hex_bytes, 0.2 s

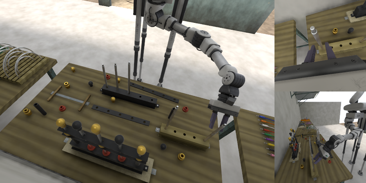R 393 566 258, -22 71 -67, -95 -1 30, 33. Base. Camera 1556, 4 78 62, 100 -5 0

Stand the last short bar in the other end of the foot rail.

7D17FE935800800800B3A800800800
